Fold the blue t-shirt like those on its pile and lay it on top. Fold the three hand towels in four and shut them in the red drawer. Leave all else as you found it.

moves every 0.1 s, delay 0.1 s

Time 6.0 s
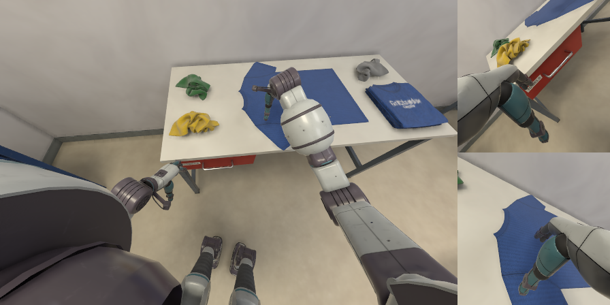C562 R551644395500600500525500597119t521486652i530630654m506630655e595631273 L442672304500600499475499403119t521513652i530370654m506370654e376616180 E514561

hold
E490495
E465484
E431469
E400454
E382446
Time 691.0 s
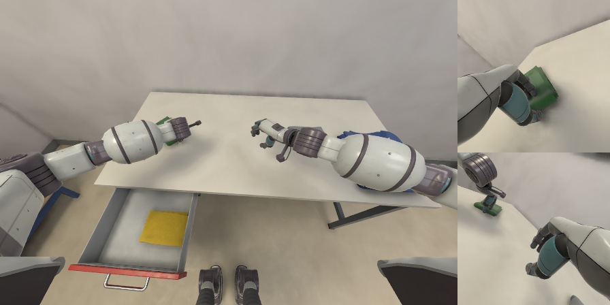C555 R536638367480592532451462579040t521527653i530589654m506588655e657583267 L426667396487598514568519429038t522470653i530413655m506412654e367593294 E500555

L498500502t500497500i500505500m500504500
L498500502t500496500i500506500m500505500
L498500502t500496500i500506500
Lt500496500i500506500m500505500
L499500502t499496500i500507499m500505500
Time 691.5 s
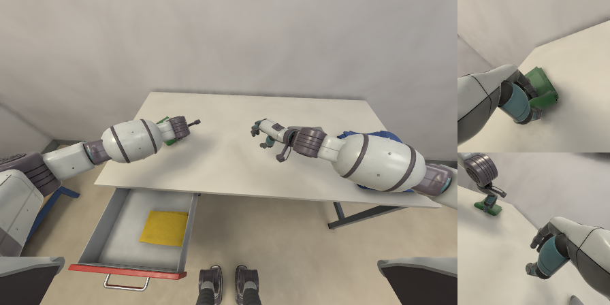C555 R536638367480592532451462579040t521527653i530589654m506588655e657583267 L424667397486598514568519429027t522466653i530420655m506418654e367592294 E500555

L498501502t499496500i500507499m500505500
L498501502t500495500i500507499m500505500
L499501502t500495500i500506500m500505500
Lt500495500i500506500m500505500
L500501500t500494500i500507500m500505500
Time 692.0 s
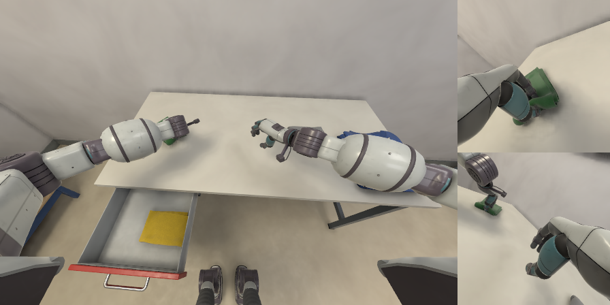C555 R536638367480592532451462579040t521527653i530589654m506588655e657583267 L423667398486598514568519429015t521461654i530427655m506425655e367592294 E500555

Lt500493499i500508499m500506500
Lt500497499i500503499m500506500
Lm500507499
Lt500494499i499505499m500502499
Lt501481495i499514496m501505497
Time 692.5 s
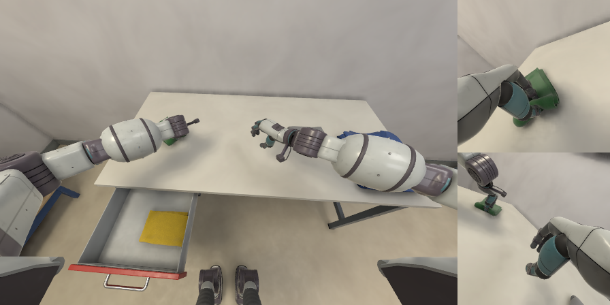C555 R536638367480592532451462579040t521527653i530589654m506588655e657583267 L423667399486598514568520429011t521462654i530430656m505430656e367592294 E500555

Lt503468489i499522491m501509495
Lt505459483i499528487m501513493
hold
L501498500501500500500
L501493500502500501500
L501486499503500503500m501512494
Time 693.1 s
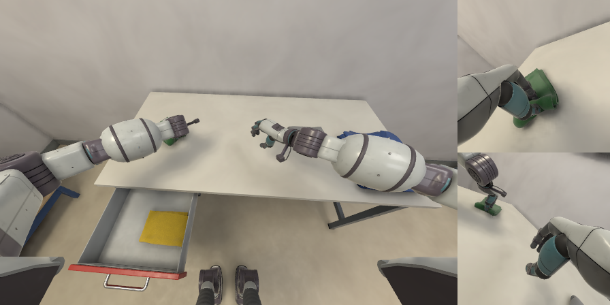C555 R536638367480592532451462579040t521527653i530589654m506588655e657583267 L423666399486598515568520429005t521458654i529432655m506432654e367592294 E500555

L501479499504501504500e497492502
L499475497506502505500e493489500
L497474495507504506500
L496480493506505506500
L496484495505505504500
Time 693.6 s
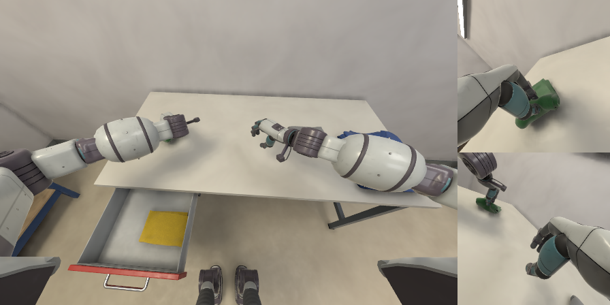C555 R536638366480592532451462579040t521527653i530589654m506588655e657583267 L423655397479595524563532429005t521457654i529432656m506432654e363588293 E500555

L496490496503503503500
hold
hold
hold
hold
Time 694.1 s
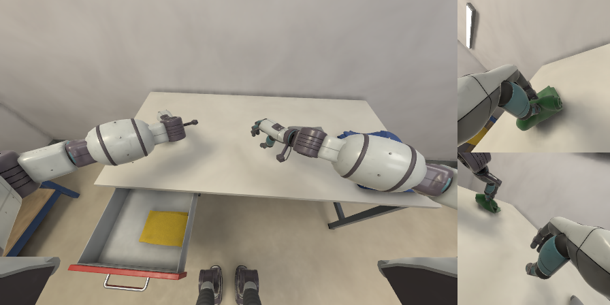C555 R536638366480592532451462579040t521527653i530589654m506588655e657583267 L421650396476593530558538428005t522457654i529432656m506432654e360586291 E500555

hold
L497500494502502501500
L494502487504505503500
L489503480506507504500
L485504475507509505500e478490473
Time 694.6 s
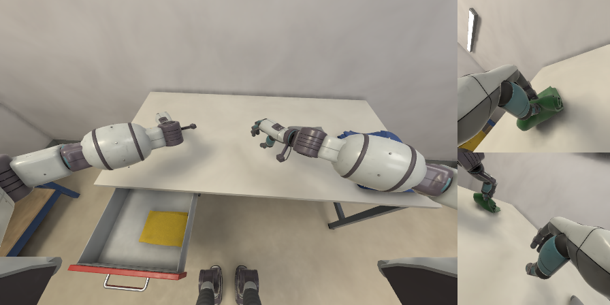C555 R536638366480592532451462579040t521527653i530589654m506588655e657583267 L420651392475591534554542427005t522457654i529431656m506432654e358586288 E500555

L480504476507511504500
L479504478506512503500
L477505479504512502500
L475504482504513501500i500529487
L472504484503514501500
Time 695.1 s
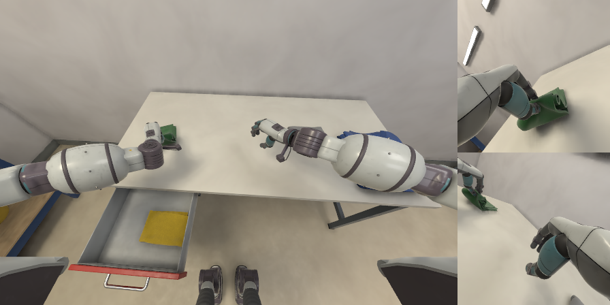C555 R536638367480592532451462579040t521527653i530589654m506588655e657583267 L409652382478585548535553423004t523456653i529431656m506432654e345579271 E500555

L471503484503514501500
L471502484503514501500m500513494
L472503484503514500500
L472502484502514500500
L471501485501514500500t502463484
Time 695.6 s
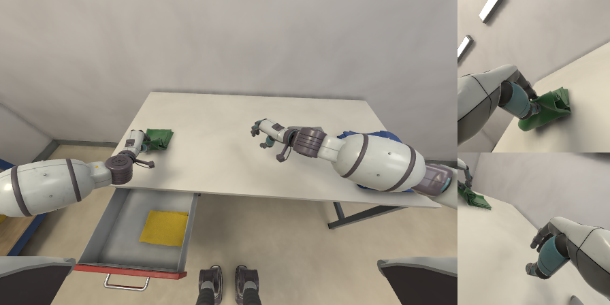C555 R536638367480592532451462579040t521527653i530589654m506588655e657583267 L395654373490582557513558419004t524456653i528430656m505433654e335567252 E500555

L471501485500514499500
L472501483500514499500
L475501481500512500500
L480501477499509500500
L484501473499506499500
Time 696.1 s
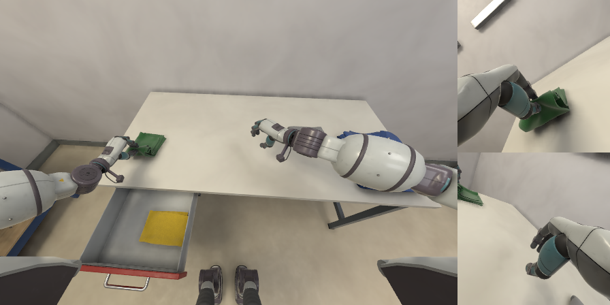C555 R536638367480592532451462579040t521527653i530589654m506588655e657583267 L381654364503581558493558419003t525456653i528430656m505433654e330555237 E500555

L486501469500503499500
L489500467i500531486
L493500466500501500500
L496500466500500500500
L498500467500498500500
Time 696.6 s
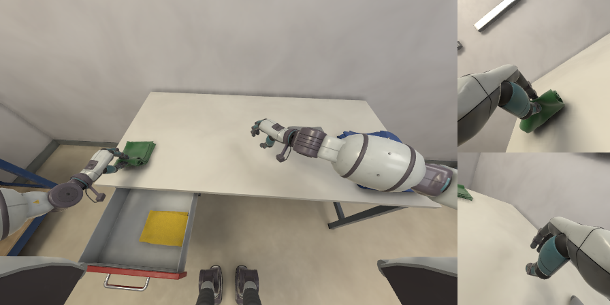C555 R536638367480592532451462579040t521527653i530589654m506588655e657583267 L376654346506582558490558419003t526456654i530430656m505434654e328545227 E500555

L501500467500497500500
L502499468500497500500e500488487
L503499473500497500500e500491488
L503499481500498500500e500494491
L502501490
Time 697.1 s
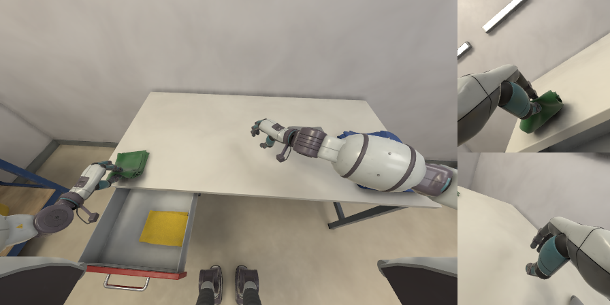C555 R536638367480592532451462579040t521527653i530589654m506588655e657583267 L376653330503581558495558419003t526456654i530430656m505434654e328538220 E500555

L500500497
hold
hold
hold
hold
L502497497499499500500
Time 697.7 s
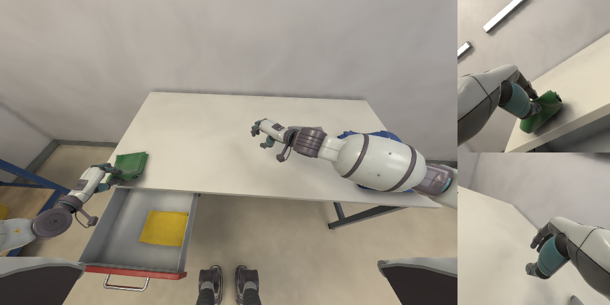C555 R536638366480592532451462579040t521527653i530589654m506588655e657583267 L376654328503582558495558419003t526456654i530430656m505434654e328537219 E500555

L505494493
L508491489498499500500t501462483
L508489486497499500500
L507486486497498500500
L506485487497498500500
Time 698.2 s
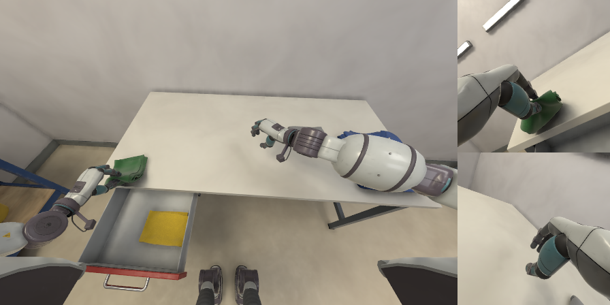C555 R536638366480592532451462579040t521527653i530589654m506588655e657583267 L379649322502584555497555416003t526456654i530431656m505434654e328533216 E500555

L505483488496499500500
L503481489496500500500
L502480490496501500500
L501481489495501500500m502512494
L500483488495501500500
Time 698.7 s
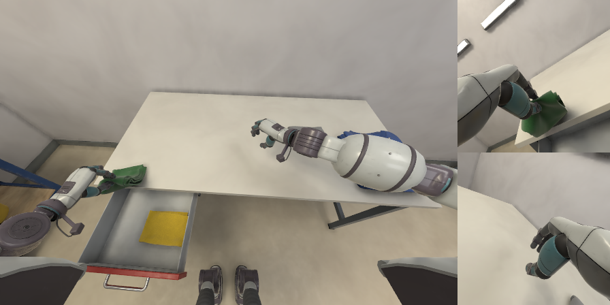C555 R536638366480592532451462579040t521527653i530589654m506588655e657583267 L382640316501588548497548412003t526456654i530431656m505434654e330522208 E500555

L498486487495502500500
L496490489495503500500
L495493491496502500500
hold
hold
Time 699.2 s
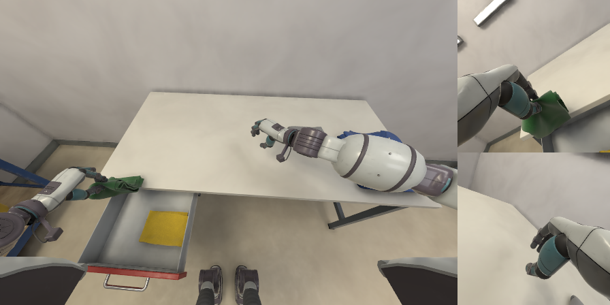C555 R536638367480592532451462579040t521527653i530589654m506588655e657583267 L380634310502591541495541409003t526456654i530431656m507434654e334511201 E500555

hold
L500500500
hold
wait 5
L500497499
L500494498501500500500
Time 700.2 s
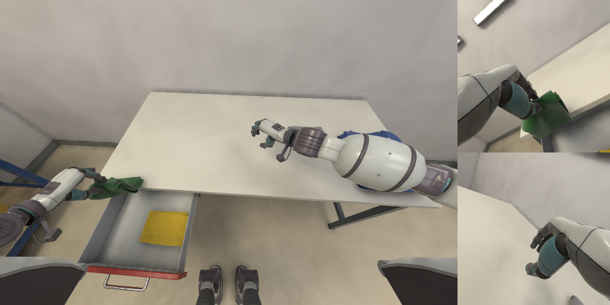C555 R536638366480592532451462579040t521527653i530589654m506588655e657583267 L380634310502591541495541409003t526456654i530431656m507434654e334511200 E500555

L500490496502500500500
L500487495503500500500
L499486495503500499500
L499487496503500499500
L500489497503501500500
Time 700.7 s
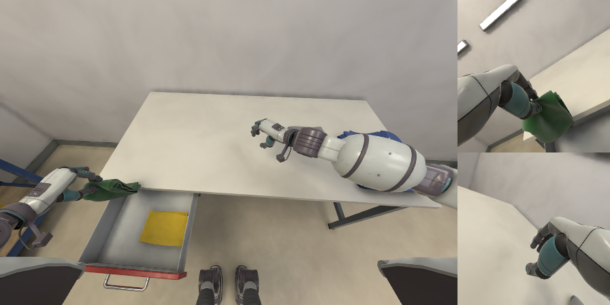C555 R536638366480592532451462579040t521527653i530589654m506588655e657583267 L380628308502589545495545411003t526456654i530431656m507434654e336507196 E500555

L500492497
L500496498501500500500
hold
hold
hold
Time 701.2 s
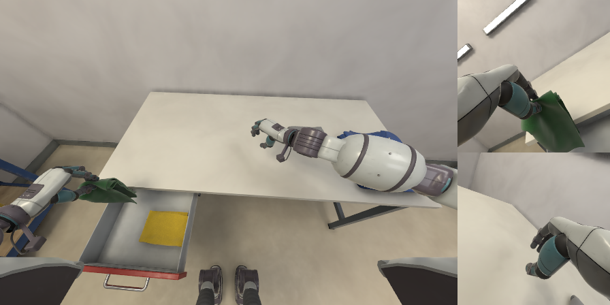C555 R536638366480592532451462579040t521527653i530589654m506588655e657583267 L380625307503588547495547412003t526456654i530431656m507434654e337505193 E500555

hold
hold
hold
hold
hold
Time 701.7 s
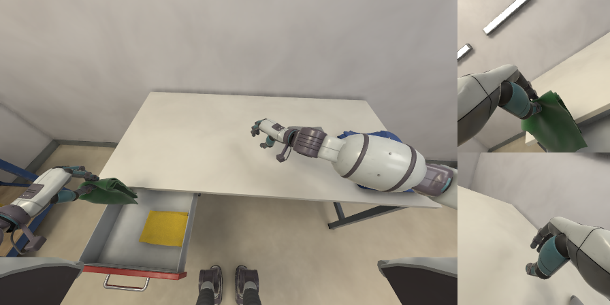C555 R536638366480592532451462579040t521527653i530589654m506588655e657583267 L380625307503588547495547412003t526456654i530431656m507434654e337505193 E500555

hold
hold
hold
hold
hold
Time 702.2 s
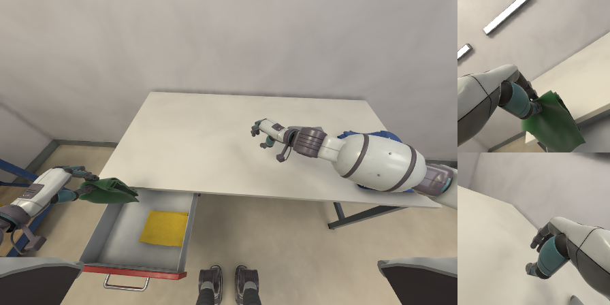C555 R536638366480592532451462579040t521527653i530589654m506588655e657583267 L380625307503588547495547412003t526456654i530431656m507434654e337506193 E500555

hold
hold
hold
hold
hold
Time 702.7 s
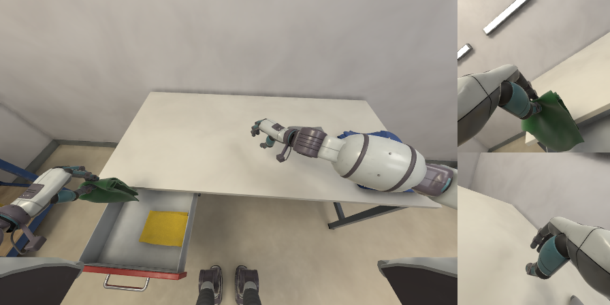C555 R536638366480592532451462579040t521527653i530589654m506588655e657583267 L380625307503588547495547412003t526456654i530431656m507434654e337506193 E500555

hold
hold
hold
hold
hold
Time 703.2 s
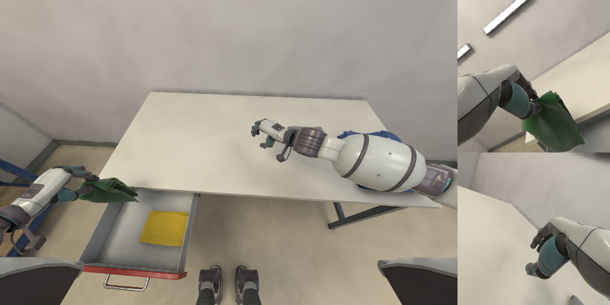C555 R536638366480592532451462579040t521527653i530589654m506588655e657583267 L380625307503588547495547412003t526456654i530431656m507434654e337506193 E500555

hold
hold
hold
hold
hold
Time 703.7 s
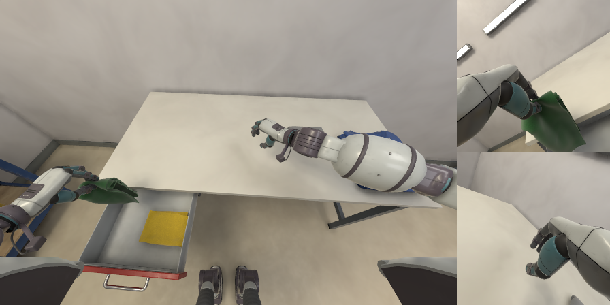C555 R536638366480592532451462579040t521527653i530589654m506588655e657583267 L380625307503588547495547412003t526456654i530431656m507434654e337506193 E500555

L499505500
L499510500
L498516501499500500500
L498520501
L499523501
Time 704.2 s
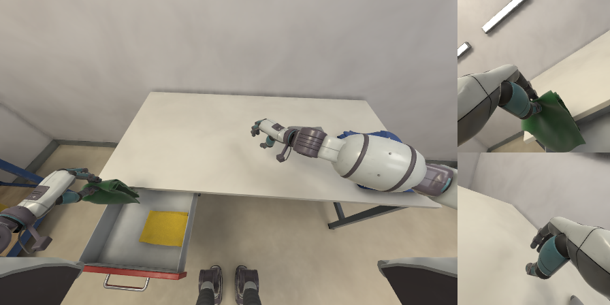C555 R536638366480592532451462579040t521527653i530589654m506588655e657583267 L379630307503588547495547412003t526456654i530431656m507434654e336508195 E500555

L499522501499500500500
L499522502
L500521504
L501521508499500500500
L500521510
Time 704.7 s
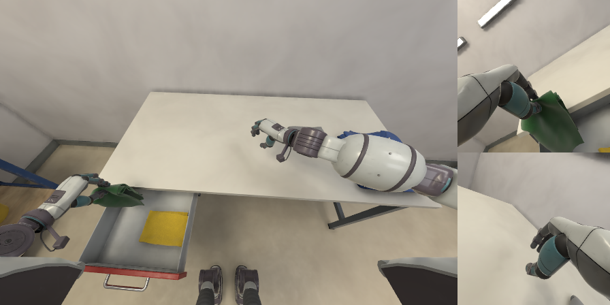C555 R536638366480592532451462579040t521527653i530589654m506588655e657583267 L379642309503589546495546411003t526456654i530431656m507434654e332517202 E500555

L500521509499500501500
L500521506499500501500
L501521502
L500521499
L500521496
